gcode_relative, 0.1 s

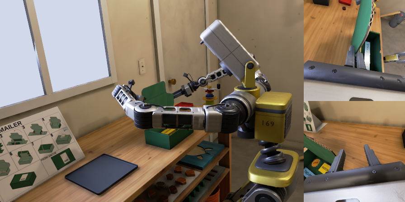R 572 -239 176, 77 51 -39, 55 -84 -1, 50. L 552 68 210, -3 -82 -58, -100 3 2, 2. Base. Camera -277 1074 622, 59 -76 -29, -80 -59 -10

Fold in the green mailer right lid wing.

T1 G91 G1 X-4.4 Y2.7 Z-0.7 A-0.2 B0.2 C0.3 S52.9
T2 G91 G1 X0.0 Y0.0 Z0.0 A0.0 B0.0 C0.0 S0.0
